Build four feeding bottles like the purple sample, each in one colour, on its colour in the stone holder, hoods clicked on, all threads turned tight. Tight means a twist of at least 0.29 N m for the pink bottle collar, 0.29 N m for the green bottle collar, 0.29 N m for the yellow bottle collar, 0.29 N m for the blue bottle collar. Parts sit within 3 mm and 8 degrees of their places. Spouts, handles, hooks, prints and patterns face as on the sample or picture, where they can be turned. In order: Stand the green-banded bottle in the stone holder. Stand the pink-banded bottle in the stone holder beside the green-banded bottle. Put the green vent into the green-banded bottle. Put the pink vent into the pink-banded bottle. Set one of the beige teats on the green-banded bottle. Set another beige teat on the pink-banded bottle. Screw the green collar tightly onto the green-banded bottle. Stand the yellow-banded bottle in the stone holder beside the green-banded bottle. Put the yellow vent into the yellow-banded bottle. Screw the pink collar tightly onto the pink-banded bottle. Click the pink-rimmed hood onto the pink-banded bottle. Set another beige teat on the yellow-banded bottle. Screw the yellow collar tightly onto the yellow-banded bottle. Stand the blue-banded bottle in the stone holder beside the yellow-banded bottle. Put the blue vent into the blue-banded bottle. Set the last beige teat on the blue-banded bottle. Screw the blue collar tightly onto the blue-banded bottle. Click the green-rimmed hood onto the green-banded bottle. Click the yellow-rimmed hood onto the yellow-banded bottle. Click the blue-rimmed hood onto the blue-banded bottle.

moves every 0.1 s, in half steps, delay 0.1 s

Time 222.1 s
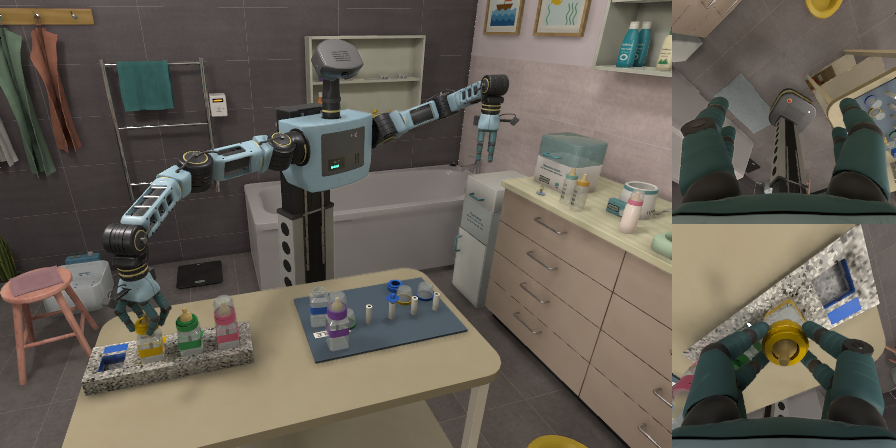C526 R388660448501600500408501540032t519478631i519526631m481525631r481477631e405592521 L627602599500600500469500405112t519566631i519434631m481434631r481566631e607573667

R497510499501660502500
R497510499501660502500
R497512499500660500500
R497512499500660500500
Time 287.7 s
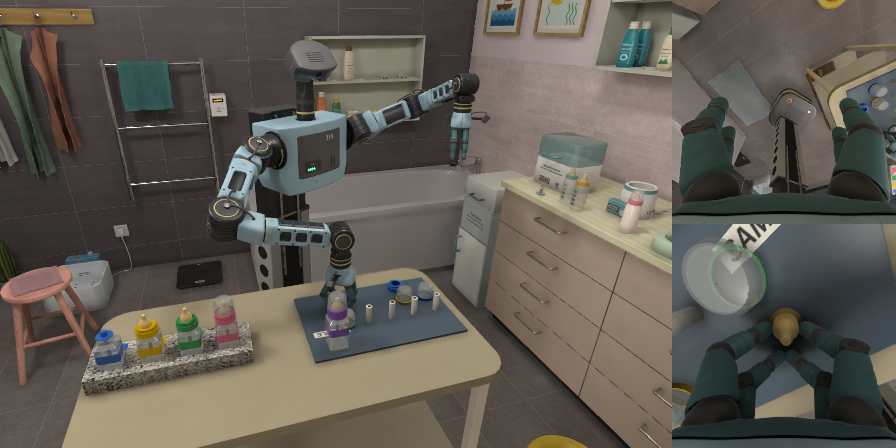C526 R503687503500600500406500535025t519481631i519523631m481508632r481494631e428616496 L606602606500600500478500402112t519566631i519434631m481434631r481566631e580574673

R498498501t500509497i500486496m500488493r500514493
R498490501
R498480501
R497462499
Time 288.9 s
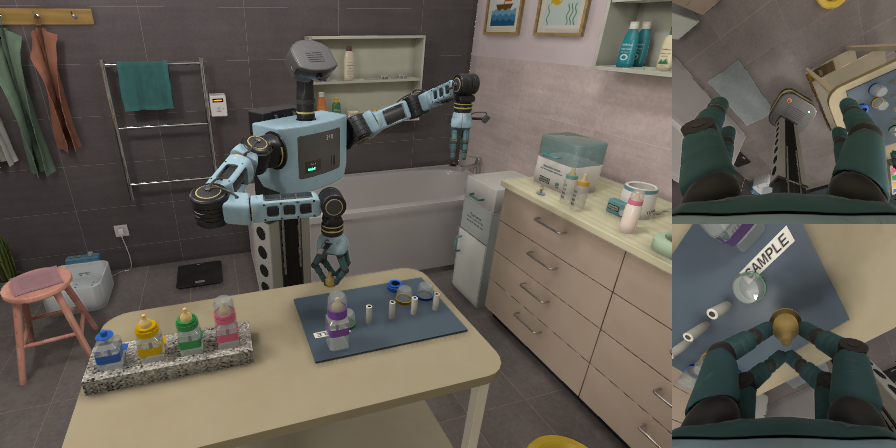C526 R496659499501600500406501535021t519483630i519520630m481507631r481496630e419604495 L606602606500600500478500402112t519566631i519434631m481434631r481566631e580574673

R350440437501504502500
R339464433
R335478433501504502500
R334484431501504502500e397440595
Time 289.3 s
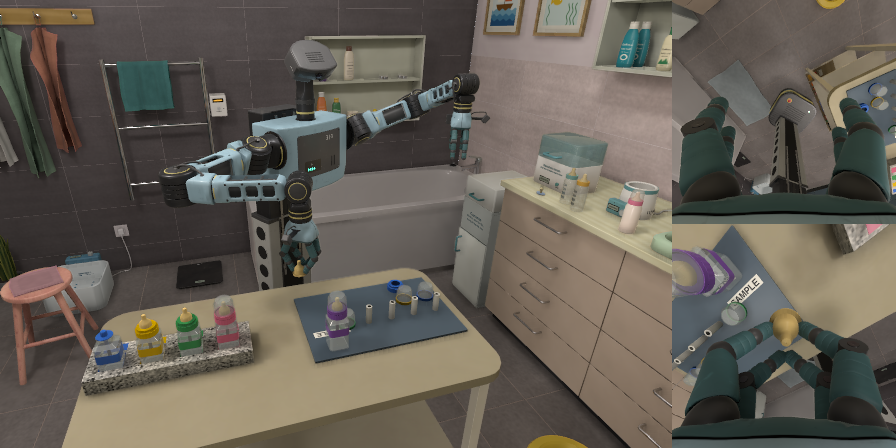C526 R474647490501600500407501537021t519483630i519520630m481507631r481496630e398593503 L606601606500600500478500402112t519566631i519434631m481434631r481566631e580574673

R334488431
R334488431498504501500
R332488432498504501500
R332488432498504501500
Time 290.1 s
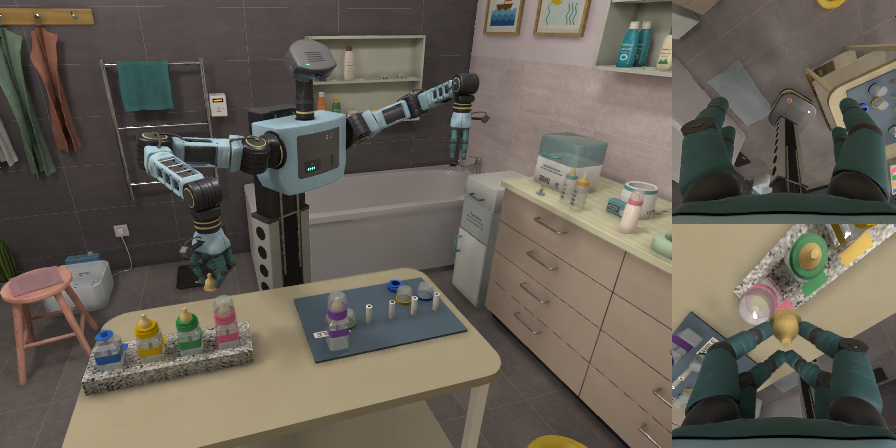C526 R422643468501600500409501540021t519483630i519520630m481507631r481496630e377580530 L606602606500600500478500402112t519566631i519434631m481434631r481566631e580574672

R334488431499504503500
R332492432499504503500
R335500433499504503500
R345514437
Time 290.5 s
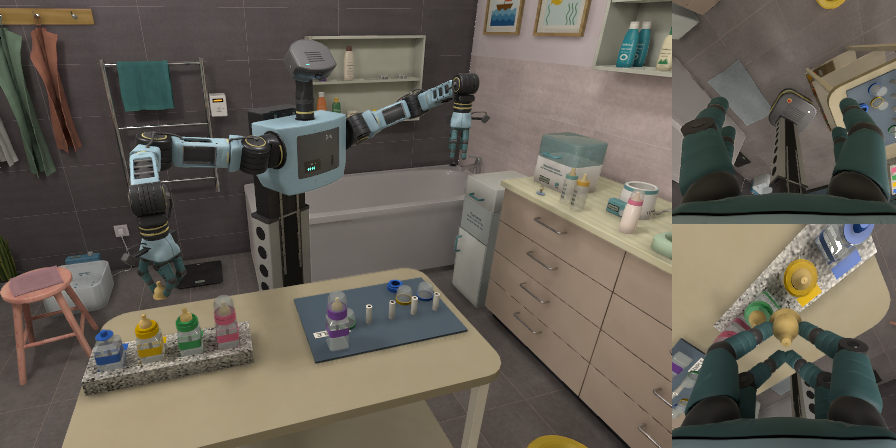C526 R396641457501600501409501542021t519483630i519520630m481507631r481496630e376580531 L606601606500600500478500402112t519566631i519434631m481434631r481566631e580573672

R363532443499504503500
R393552456
R424562469
R454560484
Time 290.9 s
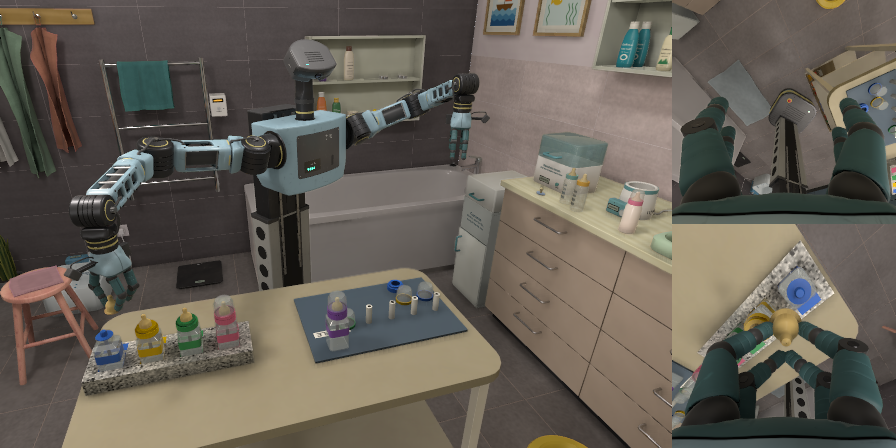C526 R374645448501600501410501544021t519483630i519520630m481507631r481496630e380583523 L606601606500600500478500402112t519566631i519434631m481434631r481566631e580573672

R477548492
R490530498
hold
hold
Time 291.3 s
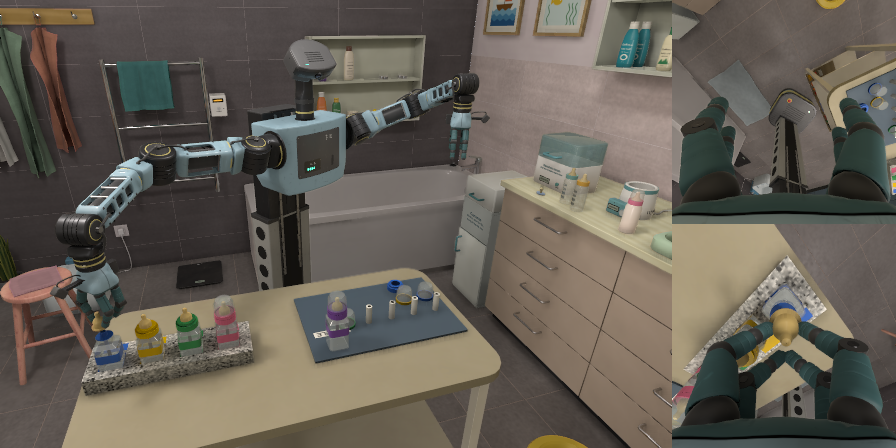C526 R368654446500600501410500544021t519483630i519520630m481507631r481496630e382586519 L606601606500600500478500402112t519566631i519434631m481434631r481566631e580573672

hold
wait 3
R502498504
R502498506
hold
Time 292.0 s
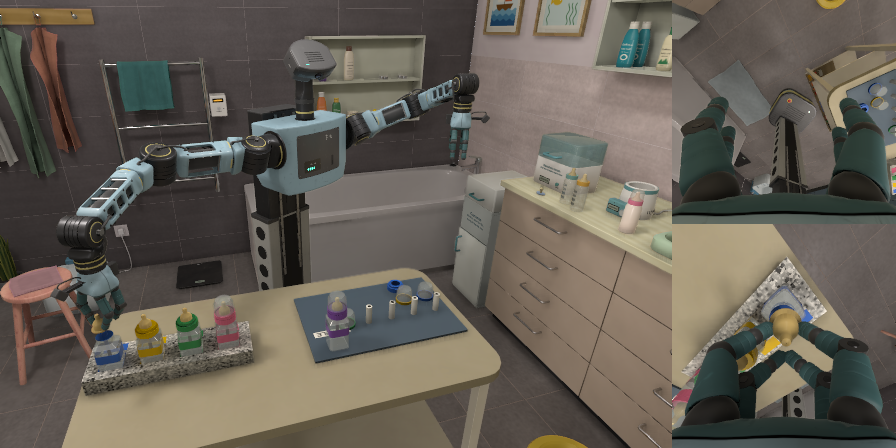C526 R368654445500600500410500544021t519483630i519520630m481507631r481496630e382586519 L606601606500600500478500402112t519566631i519434631m481434631r481566631e580573672

R502498504
hold
hold
R503506501
R505512502
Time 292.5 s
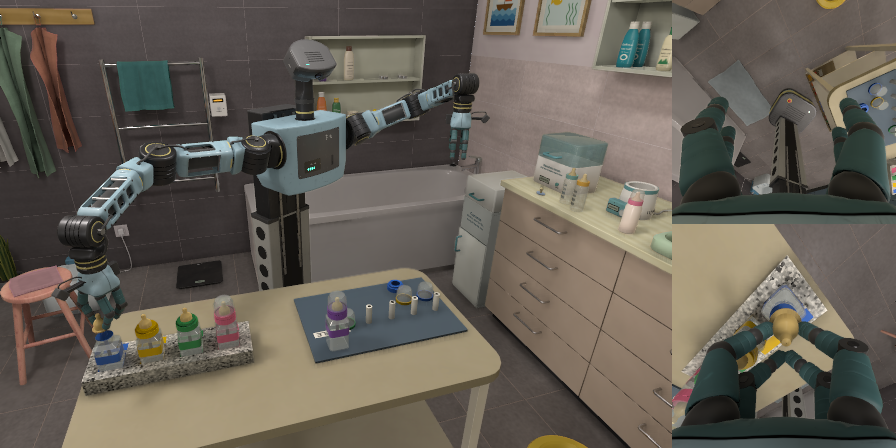C526 R368654446500600500410500544021t519483630i519520630m481507631r481496630e382585520 L606601606500600500478500402112t519566631i519434631m481434631r481566631e580573672

R505520502
R503524501
R501522502
R499518503
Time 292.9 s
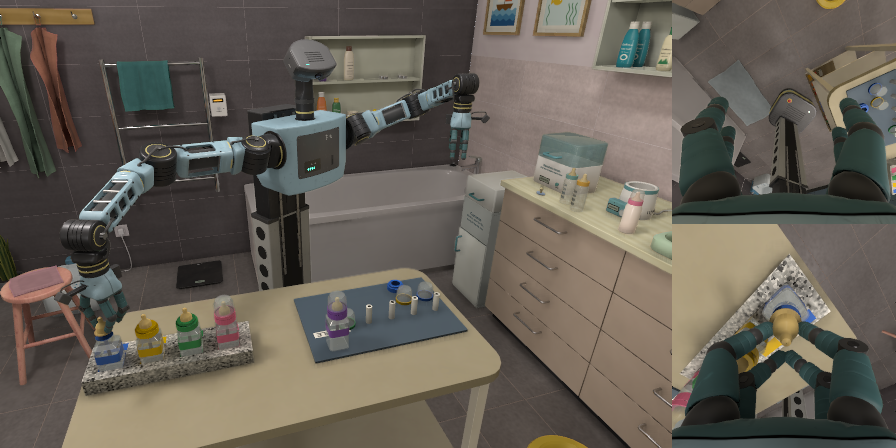C526 R369657446500600500410500544021t519483630i519520630m481507631r481496630e382586519 L606601606500600500478500402112t519566631i519434631m481434631r481566631e580573672

hold
hold
hold
Rt500506499i500491498m500491496r500509496
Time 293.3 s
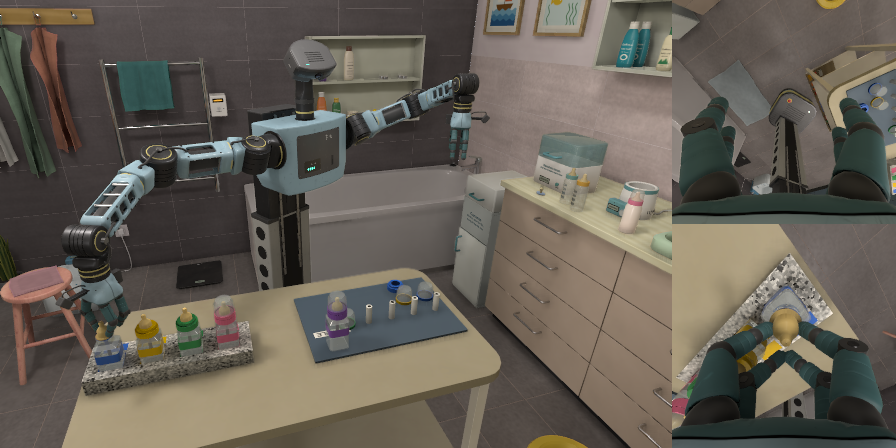C526 R369660445500600500410500544021t519483630i519520630m481507631r481496630e383586519 L606601606500600500478500402112t519566631i519434631m481434631r481566631e580573672

R499498503t500502500i500497500m500497499r500503499
R499494503t500499500i500501500m500501500r500499500
R499490503t500497500i500503500m500503500r500497500
R501484502t500495500i500505500m500505500r500495500e496506506
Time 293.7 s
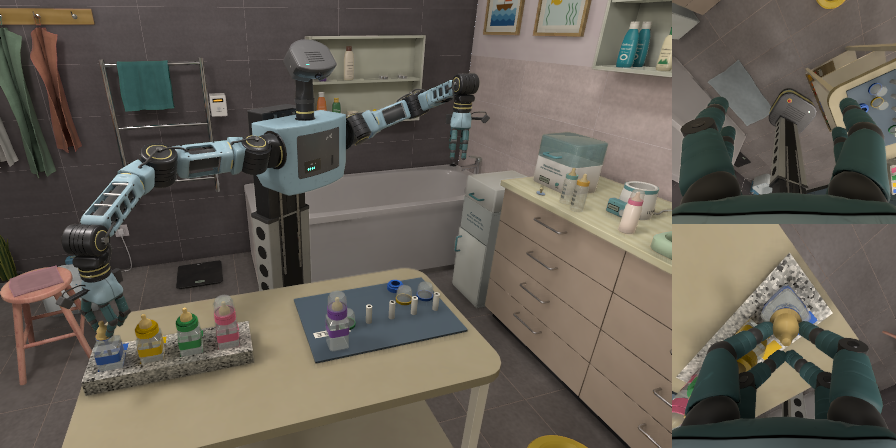C526 R369659446500600500410500544023t519483631i519522631m481508631r481495631e383586519 L606601606500600500478500402112t519566631i519434631m481434631r481566631e580573672

R501474502t500482500i500518500m500522500r500475500e496502506
R503460503t500486500i500514500m500522500r500475500
R507446506t500492500i500507500
R515426511500498500500i500498500
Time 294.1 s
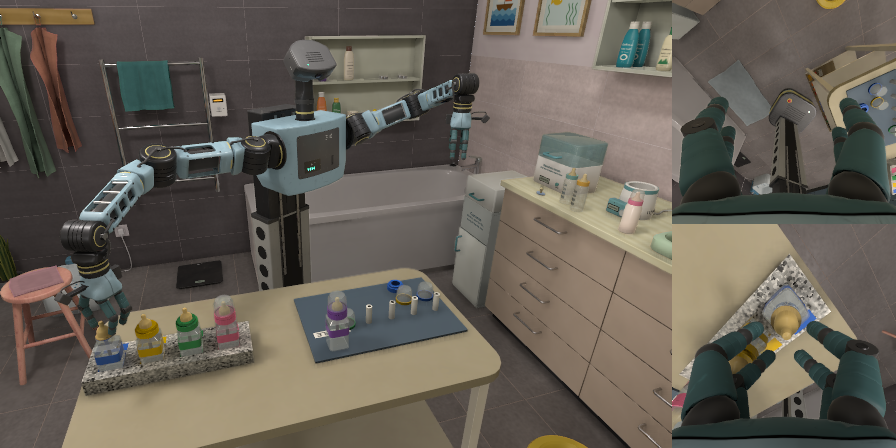C526 R369656446500600500410500544050t519469631i519534631m481524631r481477632e382586520 L606601606500600500478500402112t519566631i519434631m481434631r481566631e580574672

R529412518499496498500
R556406531500494500500
R586412544500492500500
R617440557500488500500e476478551
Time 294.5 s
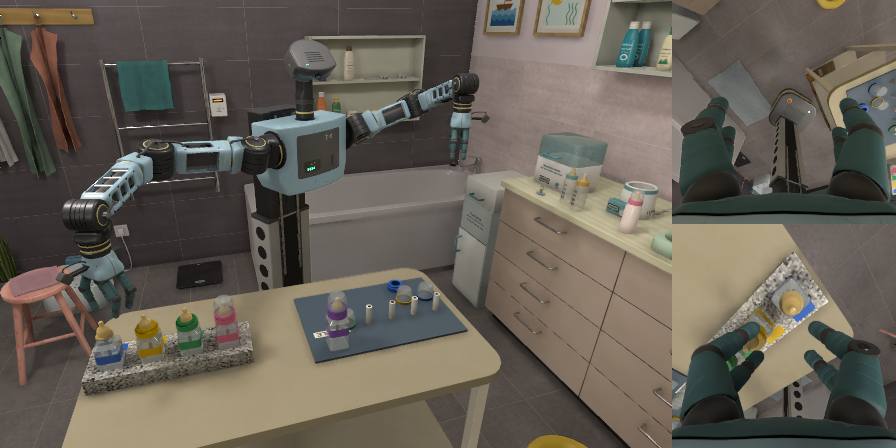C526 R373644447500600500410500543049t519468631i519533631m481532631r481468631e380583524 L606601606500600500478500402112t519566631i519434631m481434631r481566631e580573672

R640472569500486500500e478488546
R653502575501484497500
R657522579501484497500
R660532580503484497500
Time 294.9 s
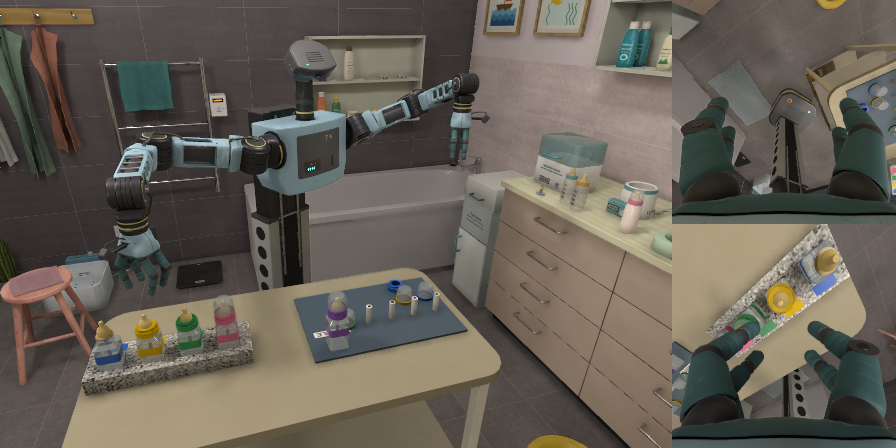C526 R393637456499600499407499537049t519468631i519532631m481532631r481468631e376580531 L606601606500600500478500402112t519566631i519434631m481434631r481566631e580573672

R660536580503484497500
R662536580501484497500e509506479
R660538580501484497500e517512463
R662538580501484497500e525522446
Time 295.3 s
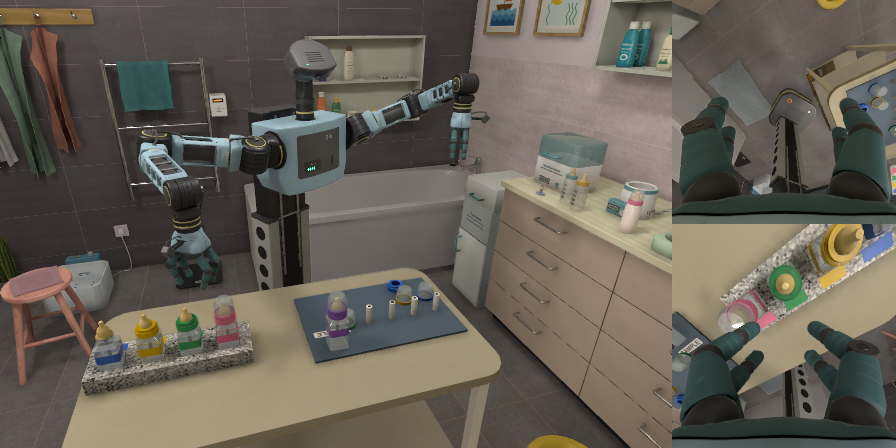C526 R418642468499600499404499529049t519468631i519532631m481532631r481468631e376579532 L606601606500600500478500402112t519566631i519434631m481434631r481566631e580574672

R660538580503482497500e533526434
R660536580501482497500e546534420
R660536580501484497500
R660536580501484497500
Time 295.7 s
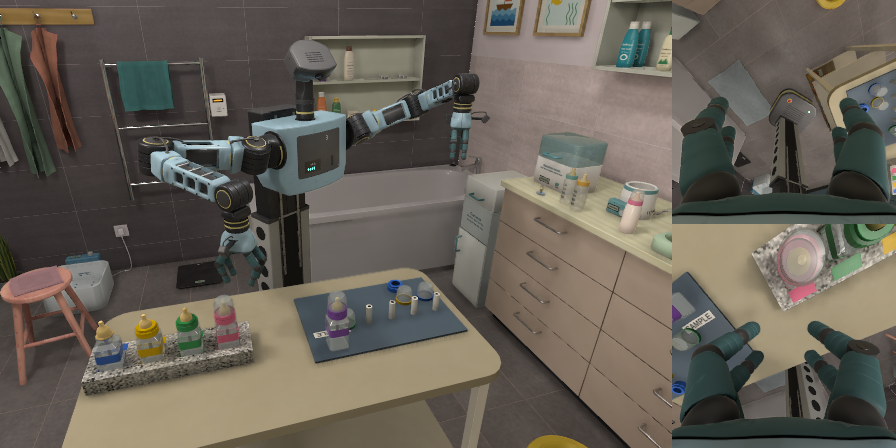C526 R443648480499600499402499520049t519468631i519532631m481532631r481468631e380583523 L606601606500600500478500402112t519566631i519434631m481434631r481566631e580574672

R659536579501484497500
R659536579501484497500
R660536580501484497500
R660536580501484497500
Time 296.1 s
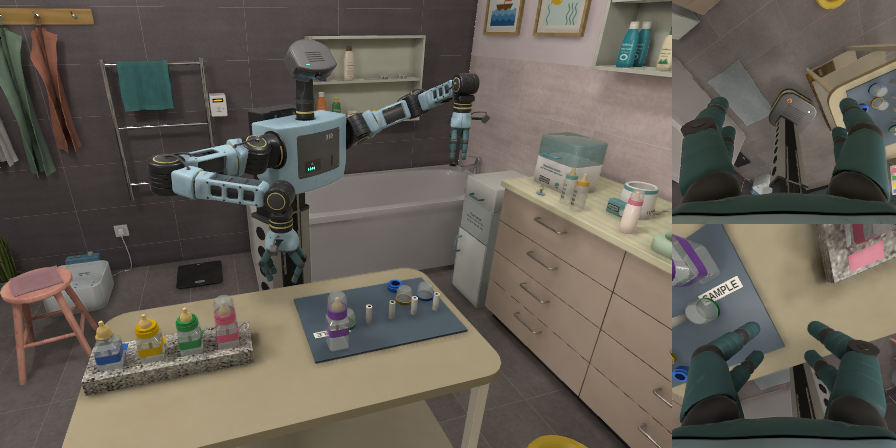C526 R468654491499600499401499511049t519468631i519532631m481532631r481468631e394591507 L606601606500600500478500402112t519566631i519434631m481434631r481566631e580573672

R660536580501484497500
R659536579501484497500e666570452
R659536579501484497500e671560469
R659536579499482498500
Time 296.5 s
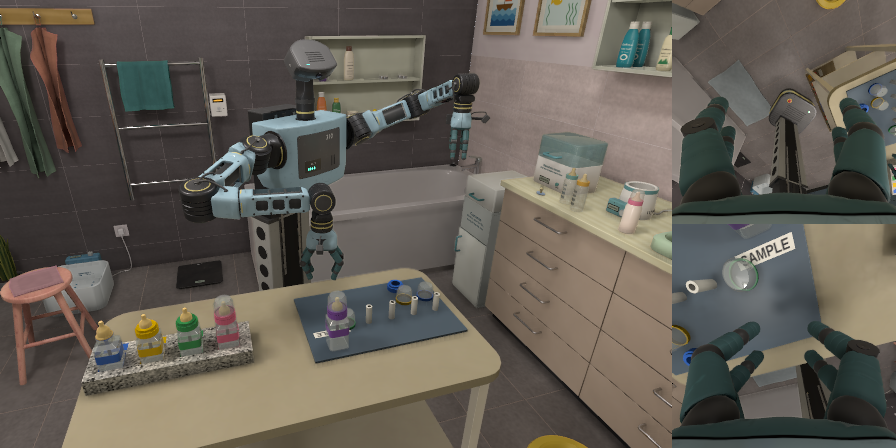C526 R493660503499600500400499503049t519468631i519532631m481532631r481468631e417603495 L606601606500600500478500402112t519566631i519434631m481434631r481566631e580573673

R657536579499482498500
R656538577499482498500
R654540578499484498500
R646546573499486498500
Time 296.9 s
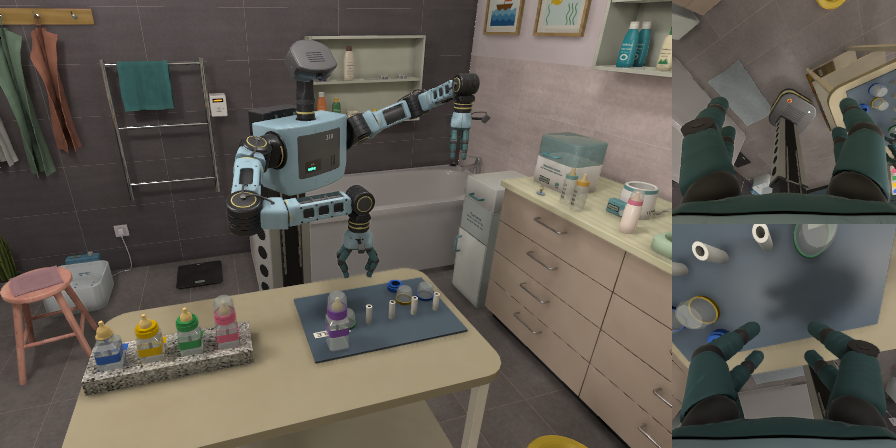C526 R518666514499600500400499493049t519468631i519532631m481532631r481468631e445611494 L606602606500600500478500402112t519566631i519434631m481434631r481566631e580574673

R632552566498486496500
R605560553500488496500
R579562538
R549556523498494496500
